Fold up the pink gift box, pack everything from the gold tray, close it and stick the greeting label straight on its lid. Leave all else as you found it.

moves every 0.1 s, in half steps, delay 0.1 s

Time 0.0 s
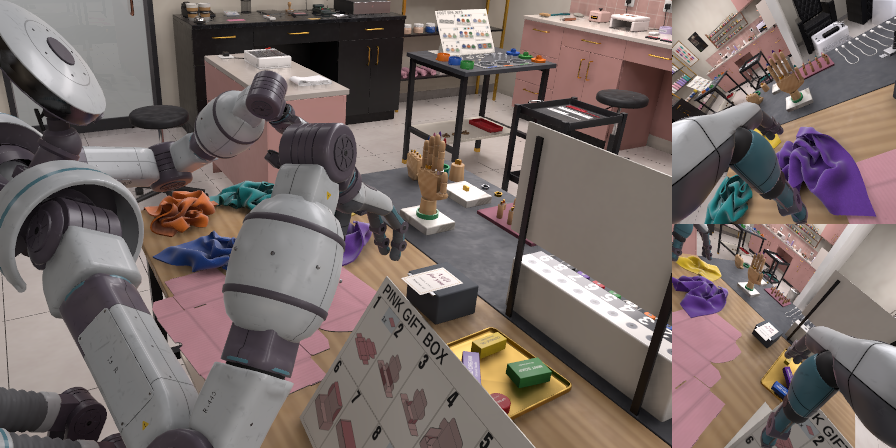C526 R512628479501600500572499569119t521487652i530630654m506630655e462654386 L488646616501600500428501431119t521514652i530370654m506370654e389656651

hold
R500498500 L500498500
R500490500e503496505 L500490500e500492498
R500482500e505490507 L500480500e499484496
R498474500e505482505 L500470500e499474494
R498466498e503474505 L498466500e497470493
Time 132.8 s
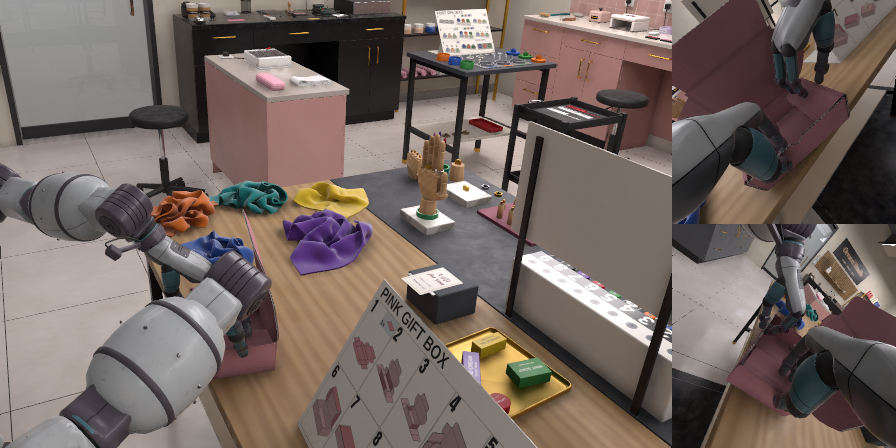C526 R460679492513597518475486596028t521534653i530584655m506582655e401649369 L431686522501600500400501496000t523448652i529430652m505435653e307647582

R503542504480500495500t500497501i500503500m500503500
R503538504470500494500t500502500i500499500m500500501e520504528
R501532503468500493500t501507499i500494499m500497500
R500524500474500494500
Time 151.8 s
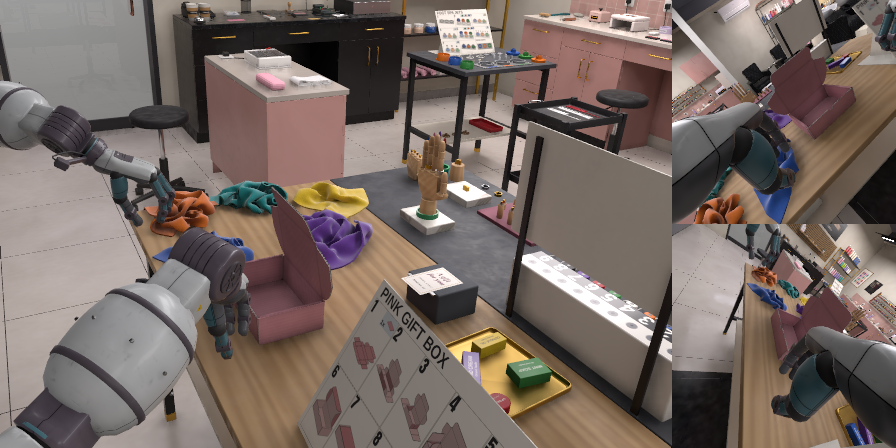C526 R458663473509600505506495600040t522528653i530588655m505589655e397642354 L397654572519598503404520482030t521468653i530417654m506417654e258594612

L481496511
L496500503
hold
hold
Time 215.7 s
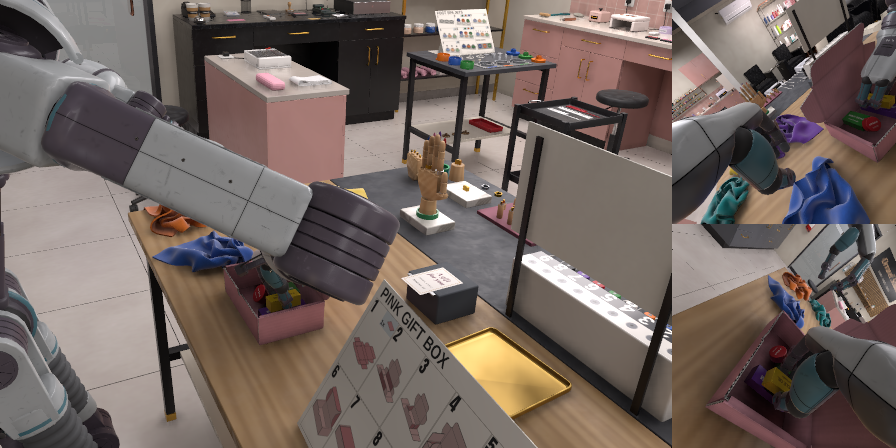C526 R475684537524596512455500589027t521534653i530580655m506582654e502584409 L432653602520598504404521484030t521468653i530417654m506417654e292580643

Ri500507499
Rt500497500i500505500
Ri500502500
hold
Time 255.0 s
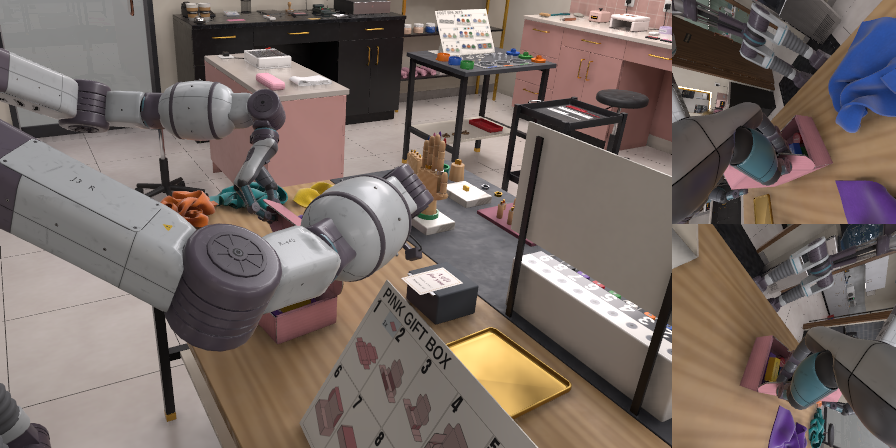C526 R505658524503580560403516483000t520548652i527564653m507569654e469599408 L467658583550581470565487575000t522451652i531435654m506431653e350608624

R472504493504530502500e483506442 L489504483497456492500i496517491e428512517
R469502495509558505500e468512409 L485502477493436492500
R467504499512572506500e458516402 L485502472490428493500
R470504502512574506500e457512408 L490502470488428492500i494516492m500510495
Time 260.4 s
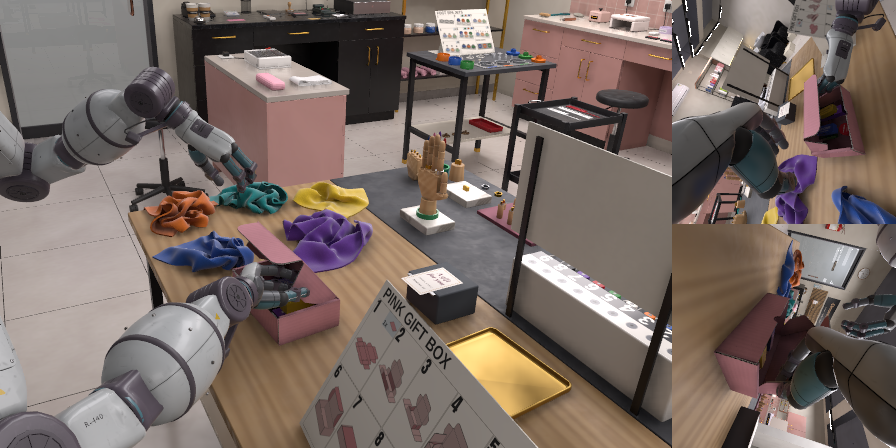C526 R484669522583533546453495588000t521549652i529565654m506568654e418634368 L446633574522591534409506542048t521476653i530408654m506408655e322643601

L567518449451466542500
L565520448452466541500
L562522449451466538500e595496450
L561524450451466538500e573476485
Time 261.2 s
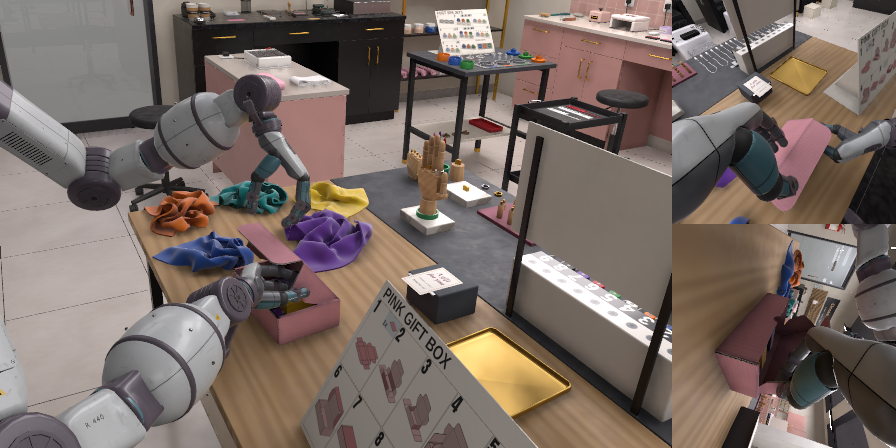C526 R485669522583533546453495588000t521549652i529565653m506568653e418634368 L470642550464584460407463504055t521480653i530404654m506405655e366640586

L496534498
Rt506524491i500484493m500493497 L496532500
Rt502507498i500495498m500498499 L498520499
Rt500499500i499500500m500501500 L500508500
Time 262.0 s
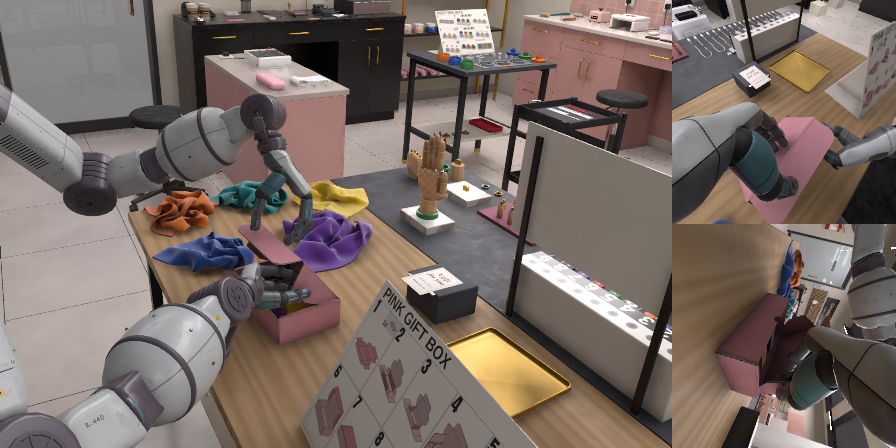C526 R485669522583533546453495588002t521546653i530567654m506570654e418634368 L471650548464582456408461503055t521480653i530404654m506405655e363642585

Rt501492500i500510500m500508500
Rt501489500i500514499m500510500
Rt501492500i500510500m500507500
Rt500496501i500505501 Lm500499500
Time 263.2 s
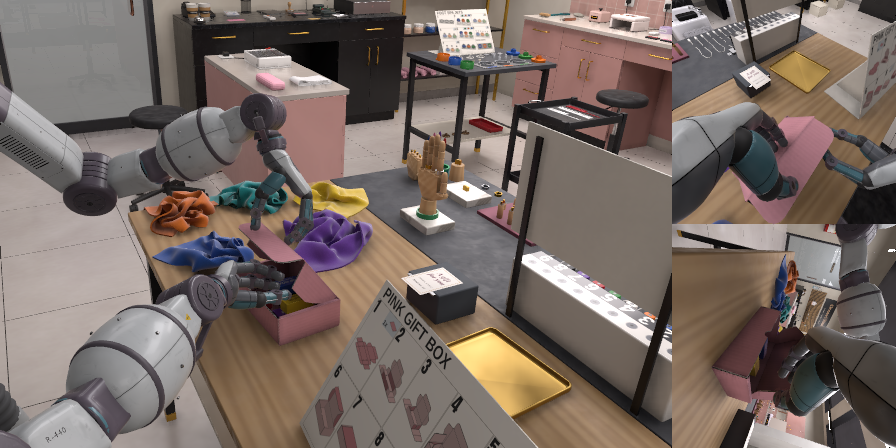C526 R473664515582533546453495588024t521536654i529580655m506580655e410633359 L471650548464582456408461503056t521480653i530404654m506403654e363642585

Lm501501500
hold
hold
Lm500501500
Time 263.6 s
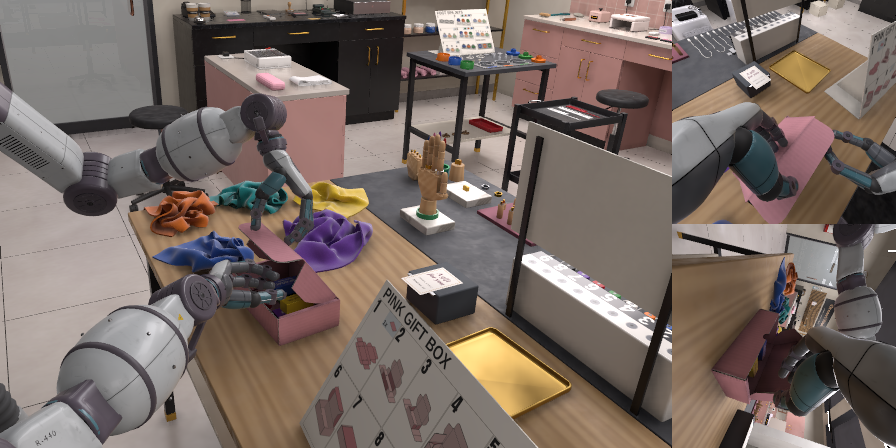C526 R472664515583533546453495588024t521536654i529580655m506580655e408633359 L471650548464582456408461503055t521480653i530404654m506404654e363642585

hold
R499500502
hold
Lm499501500
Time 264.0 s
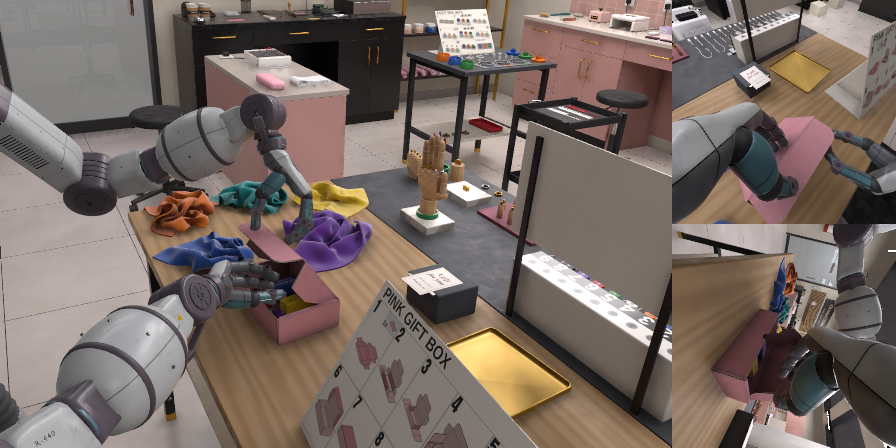C526 R471663515583533546453495588024t521536654i529580655m506580655e408633359 L471650548464582456408461503055t521480653i530404654m506404654e363642585

hold
Rt500501500i500499500m500499500
R503488477t500505500i500496500m500495500
R509466444t500506500i500494500m500494500
R513438435t500506500i500494500m500494500
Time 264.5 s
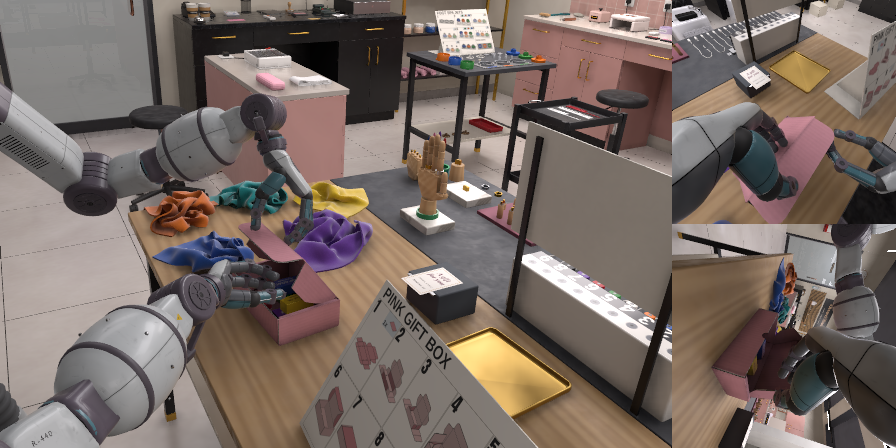C526 R472661512583533546453495588019t521538654i529578655m506578655e408632357 L471650548464582456408461503055t521480653i530404654m505404654e363642585

R517414455t500506499i500496499m500498499
R521420486497498505500t501515496i500491497m500495498e550436476
R529446513493498514500t499500500i501500500m500499500e572444503
R535466524492496520500t500497501e583448518
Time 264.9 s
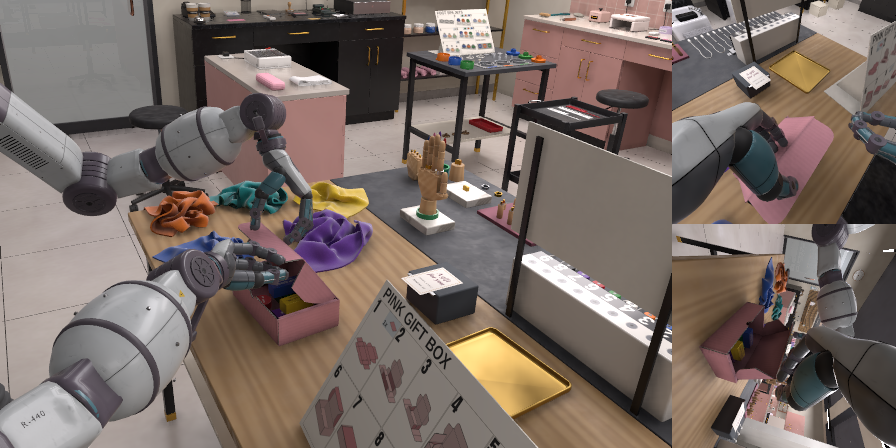C526 R475646504581536546452494588001t522549652i529570653m506572654e415616347 L471650548464582456408461503055t521480653i530404654m505404654e363642585

R536470527491496522500e582450524
R534478526487496525500e577456530 Lm501500500
R538480531486494527500e573466542
R539490538487494529500e566480552
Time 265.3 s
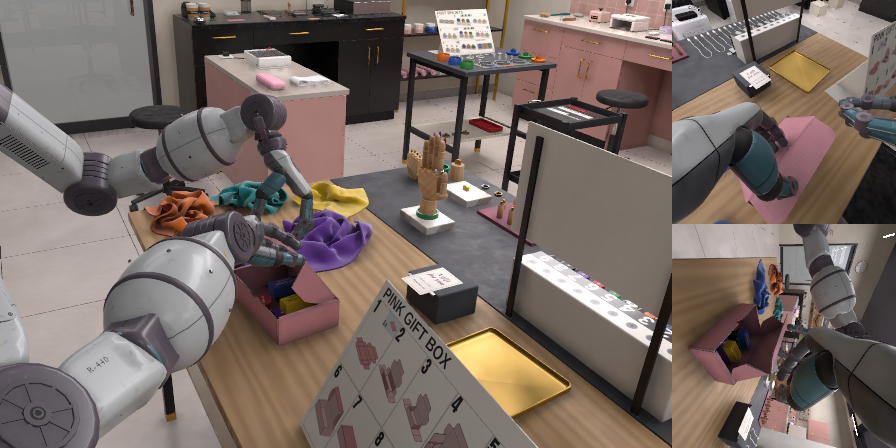C526 R483641510573553544451494587009t522543653i530573655m506573655e432607352 L471650548464582456408461503055t521480653i530404654m506405654e363642585

R540498541485494533500e558498561 Lm500500501
R544498545484494535500e554516575
R556504558480492544500e557540608
R565510571477490553500e569538641
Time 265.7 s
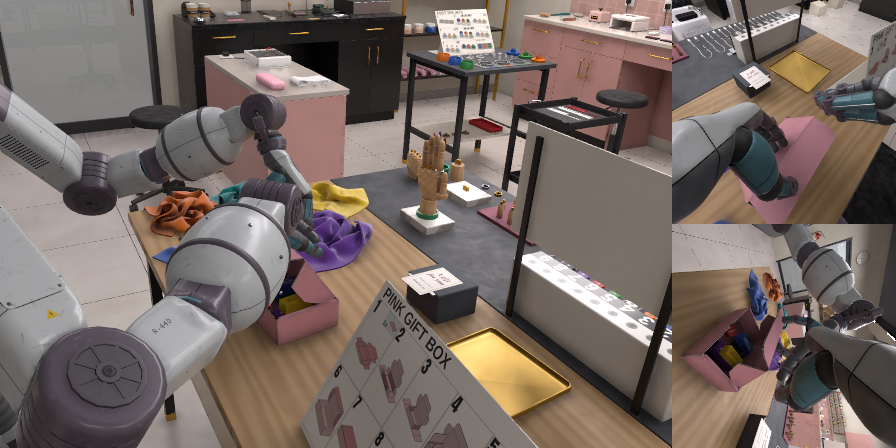C526 R492642518555574539449492586009t522543653i530573655m506573655e444606365 L471650548464582456408461503055t521480653i530404654m506405655e363642584

R565516578475490557500
R565526578474490556500
R554536570474492552500
R541544559476492546500 Lm500499499
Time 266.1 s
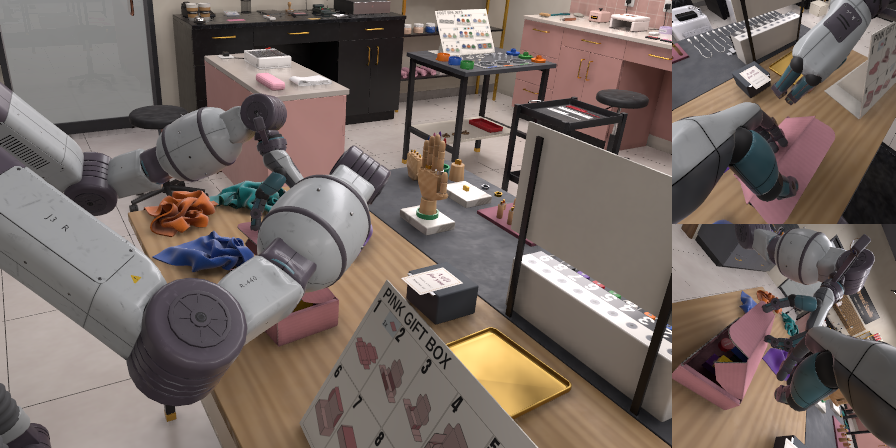C526 R505647534517595526447486584009t522543653i530573655m506573655e459611398 L471650548464582456408461503055t521480653i530404654m506404655e363642585

R532552552478492543500
R520570544482494536500
R506592537485498526500
R492608529490500515500
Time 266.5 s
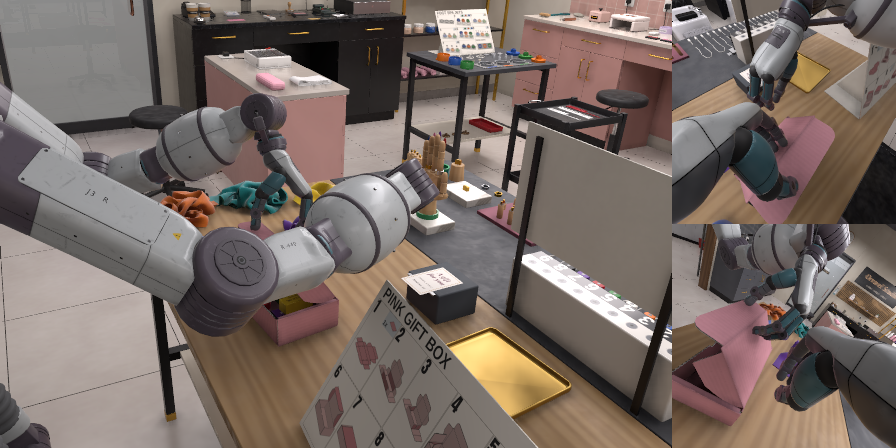C526 R510660544486598512447482583009t522543653i530573655m506573655e466610429 L471650548464582456408461503056t521480653i530404654m506404654e363642585

R482608527e480526553 Lm500501500
R471606526e477530536
R468598528e473534531
R475570519
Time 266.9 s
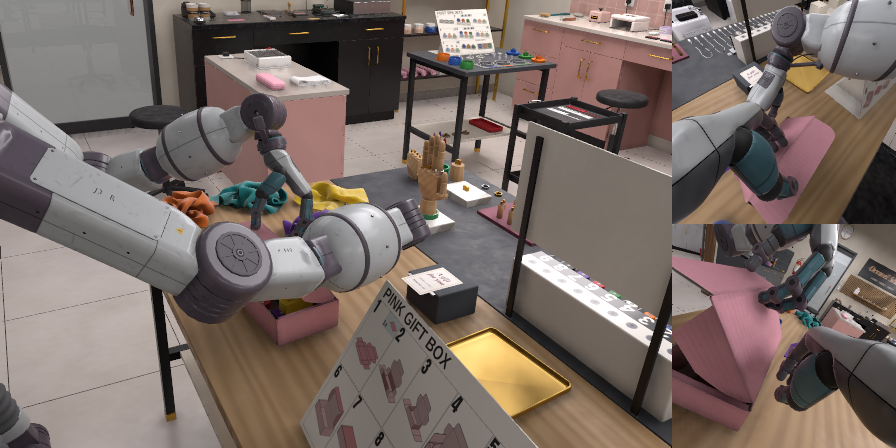C526 R505682551481598509447482583009t522543653i530573655m506573655e462615443 L471650548464582456408461503056t521480653i530404654m506404654e363642585

R489528508
hold
R499500497 Li500501500
hold
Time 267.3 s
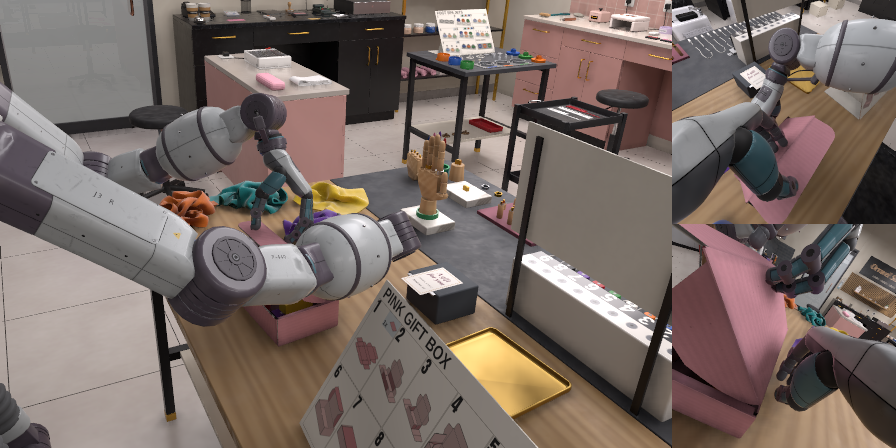C526 R503688553482598509447483583009t522543653i530573655m506573655e459618446 L471650548464582456408461503055t521480653i530404654m506404654e363642585

hold
R488500492 L496504494506502488500
R478500486 L491508487515504476500t500498500
R481500488 L486510484519504472500t500494500i500503500m500501500
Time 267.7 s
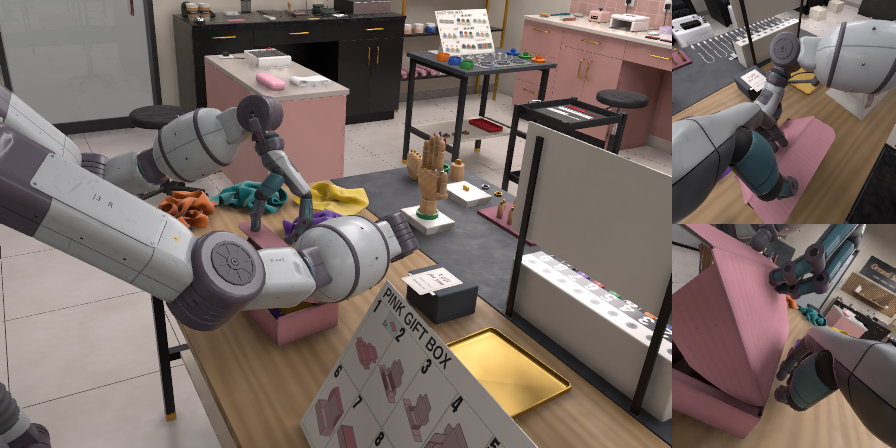C526 R501689551482598509447483583009t522543653i530573655m506573655e459619444 L471651548469586459406467502055t521480653i530405654m506405654e361643585

R493496496 L486512484520502470500t501490499i500505499m500503499
L487518486524502463500
L484526487527504456500t500497500i500502500m500501500
L483530489528504454500
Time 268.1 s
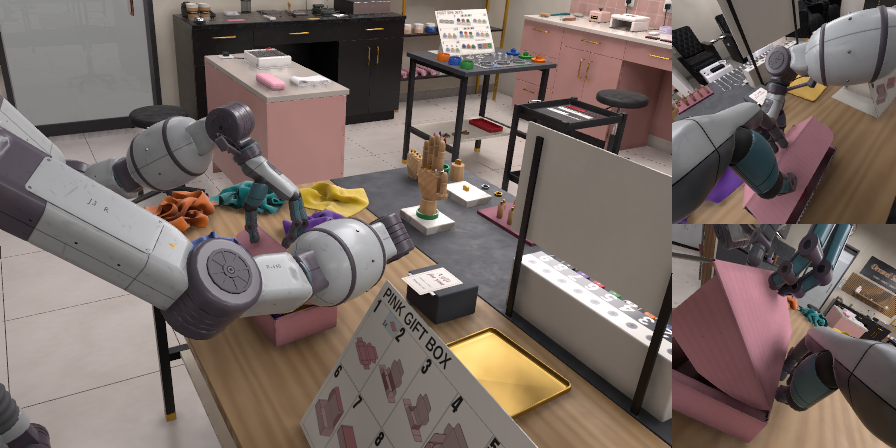C526 R500689550482598509447483583009t522543653i530573655m506573655e458621441 L469654545492596475400492501046t523474653i530408654m506407653e350647585

L487530491527504456500
L490528493526506462500t499496500i500504500m500503500
L493528496524508467500t499496499i500503500
Ri499500500 L495528497519508472500m500502500
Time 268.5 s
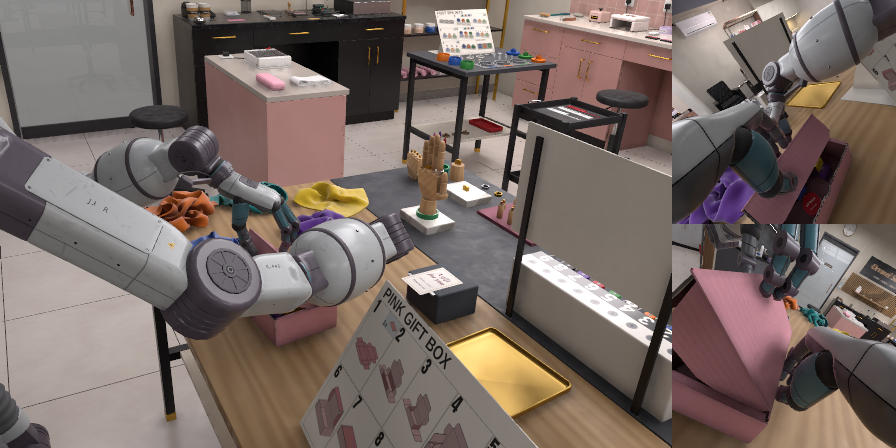C526 R500688550482598509447483583009t522543653i530573655m506573655e458621441 L468659544521598494402521506045t523474653i530409654m506408654e332653584

L495532497515506479500
L496532498512502481500t499495500i500503500m500501501
L495532497511500483500m500502500
L491534495512500481500
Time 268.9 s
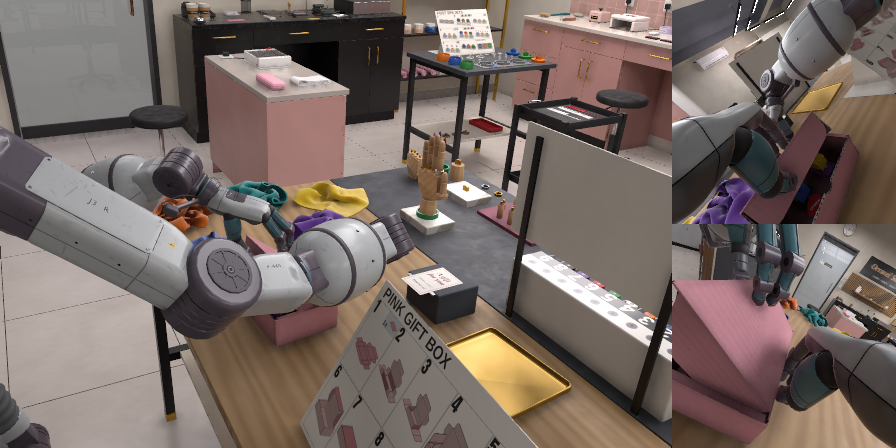C526 R500688550482598509448483583009t522543654i529573654m506573655e458621441 L467664544535593503407535511043t523473653i530410654m506409654e321656582

L490534493512500481500t499497500i500501500m500501500
Ri501500500 L488532492507498486500t500499500m500499500
L489528495502496492500
L491524495498496499500t500500499i500499500
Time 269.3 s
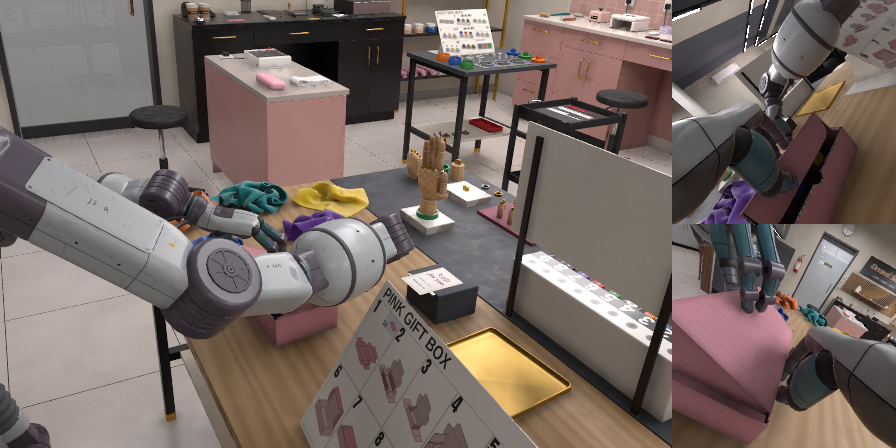C526 R500688551482598509448482583009t522543654i529573654m506573655e458621441 L465669542545589509411544512043t523474653i529410655m506410654e312659576

L495520497m500499500
L498514499499498502500t499499499i500499500m500498500
Lt499499500i500499500m500497500
Lt498498500m500498500
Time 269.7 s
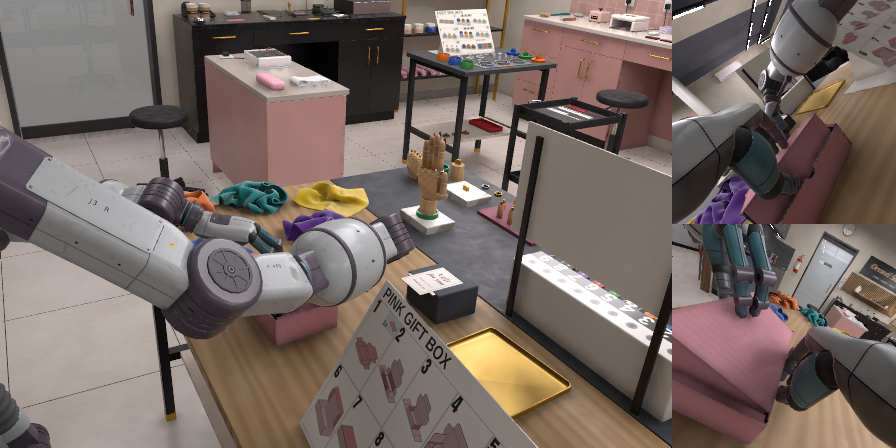C526 R500688551482598509448483583009t522543654i530573654m506573655e458621441 L463672542545589508411544510048t525477653i529408655m506409654e308660572

Ri500501501 Li501500500
L502504501499502502500t496499500i501500500
L502506501495506511500t497496500i501502500m500501500
L502506501491506522500t498493500i500504500
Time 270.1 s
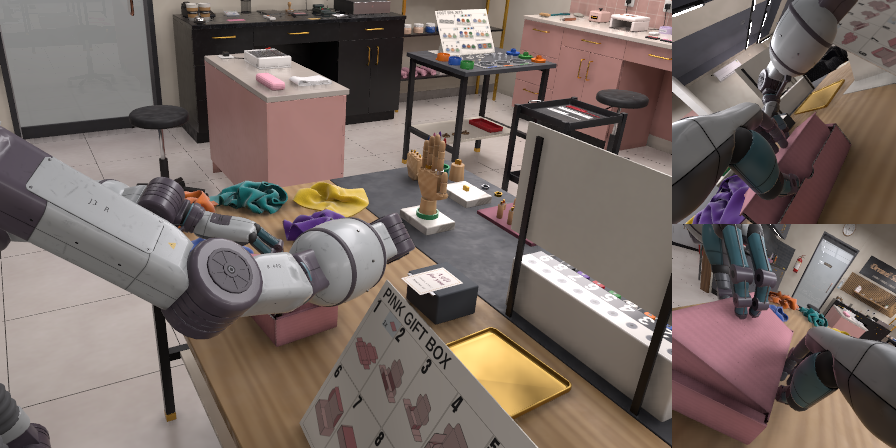C526 R500688551482598509448483583009t522543654i530574655m506573655e458621441 L463672541544590507410543510050t524478653i530407655m506407654e309660572

L498504499490494529500t498493499
L496502494491480531500m500501500
Ri501500500 L496500491493472532500
R503496499i501500499 L497496492493472532500t499497500i500504499m500502500
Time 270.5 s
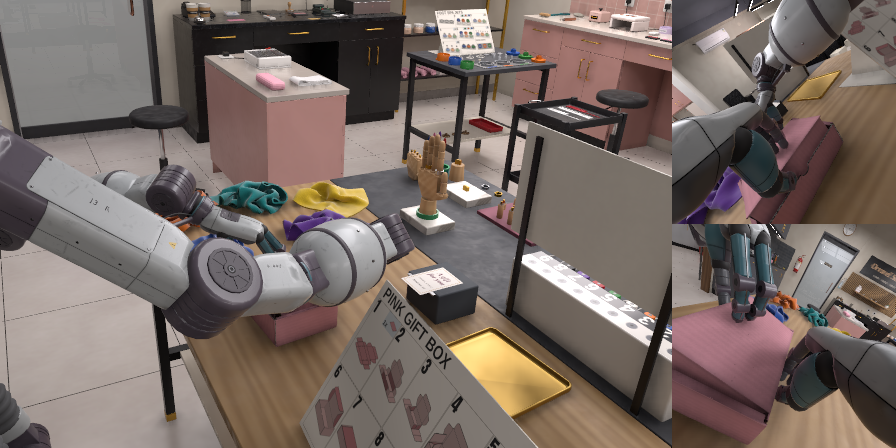C526 R500689551482598509448483583009t522543654i530574655m506573655e458621441 L462673540525597502403525500043t522472653i529408655m506408654e317660573

R512484506 L500502496496482534500t499504501i501500500m500499501
R522470514i500500499 L501508498498494535500
R525452513i499500500 L496516498499500524500i500499500m500499500
R519440503 L493520496
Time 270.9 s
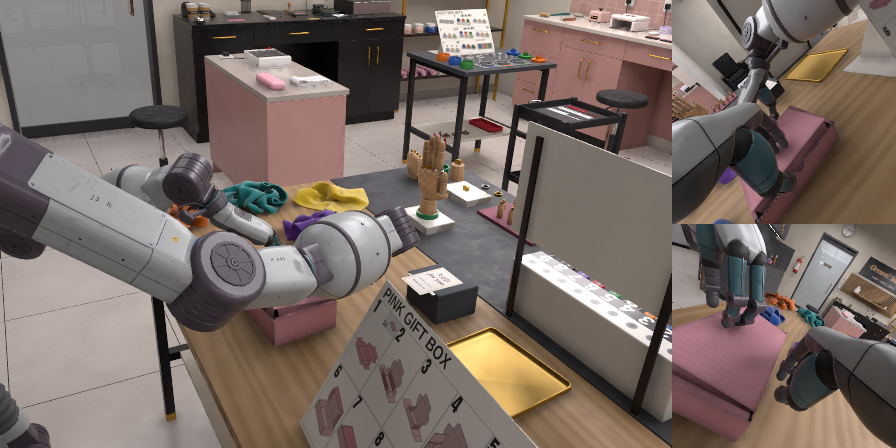C526 R503684552482598509448482583009t522543654i531573654m506573655e459619443 L461674539502600500401502488046t521474653i530408655m506408655e330661567

R515432497 L493518496
R518430491500504500500t500499500i500501500m500502500e520472479 L496512498
R534444473499526493500t500495500i500504500m500505500 Li500502500
R550458451499548488500t500492500i500508500m500508500 L501502498
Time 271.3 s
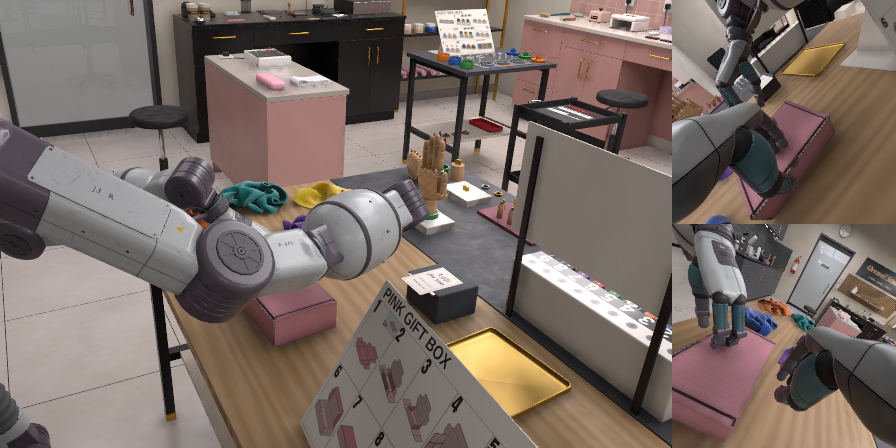C526 R507669551484598510450483585010t522543654i530574654m506574655e463613441 L460677539500600500401500489047t521475653i530407655m506408654e330661566

R555466436501560485500t500491500i500509500m500509500 L501478498i500502500
R557462437502562483500 L500456504500504500500t500497500i500502500m500501500
R556460439502562483500 L492458543500522500500t500494500i500505500m500505500
R554466442499562484500 L482478583499540502500i500505500
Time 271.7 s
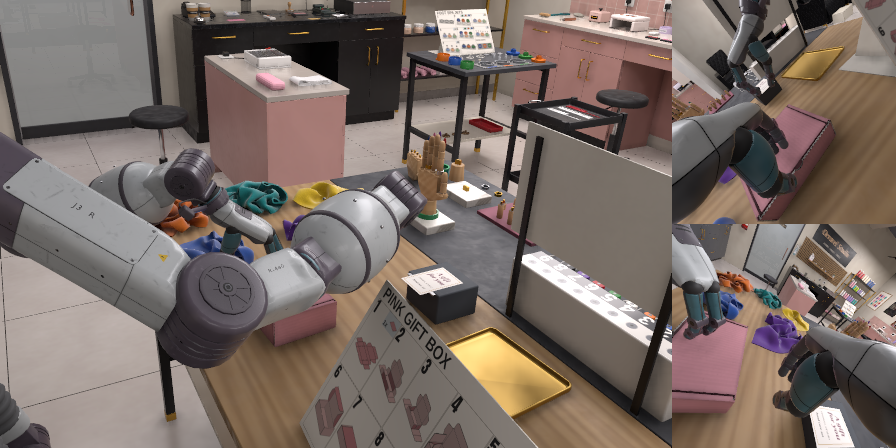C526 R520661538500599513490487599029t521534653i530583654m506583655e463612416 L460671539501600500400501492045t521474654i530409655m506409654e332661567

R555470445500562482500 L478488604499548502500t500495500i500505500m500505500
R557472446503562481500 L480486604498550499500t500499500i500501500m499500500
R559476438507560481500 L479486602497552501500t501495499i500503500m500501500
R561484434512556481500 L480484600497552501500t500500499i500501500
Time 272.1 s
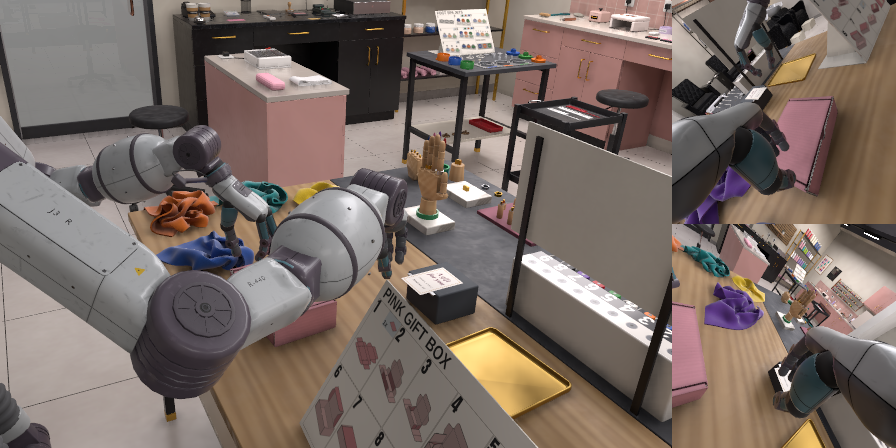C526 R532654526517598510533484593030t521533653i530583654m506583655e460610399 L455668561500600501404500528035t521469654i530414655m506413654e326651589

R560500432523546476500 L482484601497550501500t500497499i500503499
R552516437535538471500 L481486598497548501500t500501500i500501500m500501500
R525532468537532472500 L482488592497544501500i500501500
R497538510534528473500 L484488584497540501500t500497500i500503500m500501500
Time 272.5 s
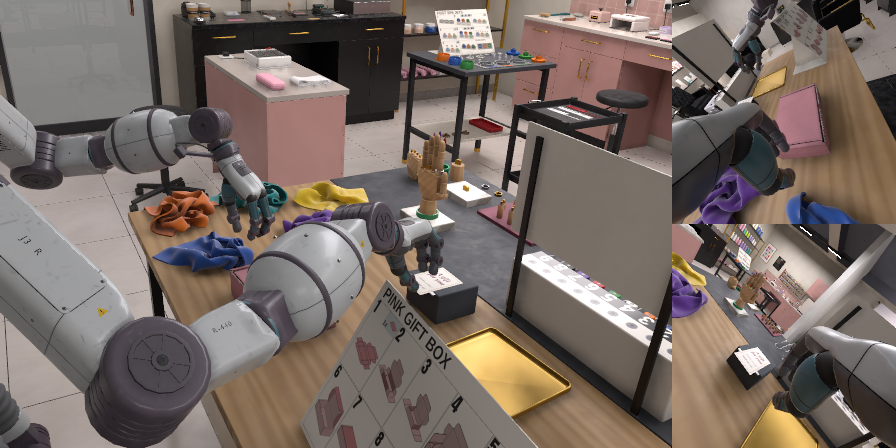C526 R545654513537590521556460572030t521533653i530583654m506584655e450617387 L451665581500600501421500561031t521467653i530416654m506414654e324637607

R479540532532528473500 L487490570499532502500t501493499i500505499m500502499
R471536539530526477500e375636582 L492496541500518500500t500501500i500499500m500501500
R466530541527524478500e378616593
R465524543524524479500e374604611 Lt499505501
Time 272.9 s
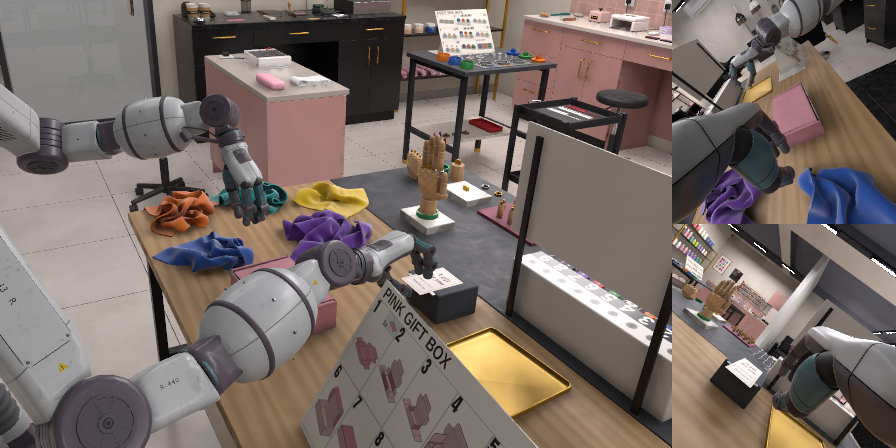C526 R541659522556576533559436549030t521533653i530583654m506584655e428644397 L449663593501600500434501575027t522464652i530418654m506416654e325630614

R462528552523522481500e375588625
R461532563520520483500e380570634
R476546564513514488500e406548632
R501560559e441526620
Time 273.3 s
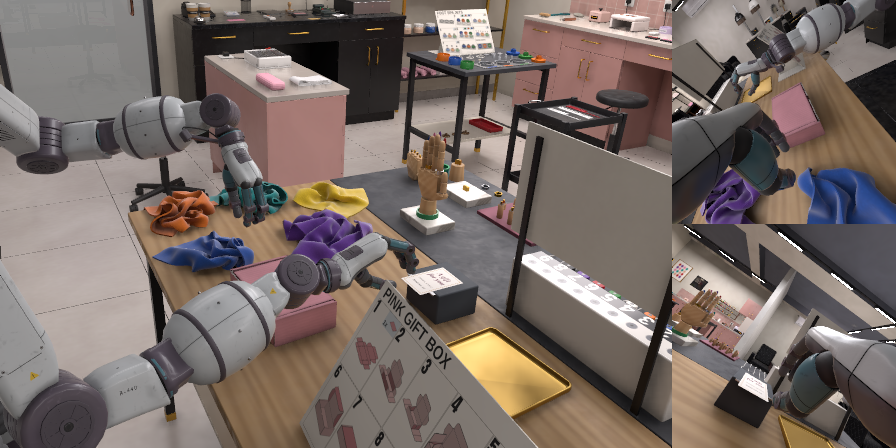C526 R534663533569563537556422529030t521533653i530583654m506584655e405661420 L449663593500600500434500575032t521468653i530416654m506416654e325630614

R511548539e471510584
R505522516e485502537
Re493500510
hold
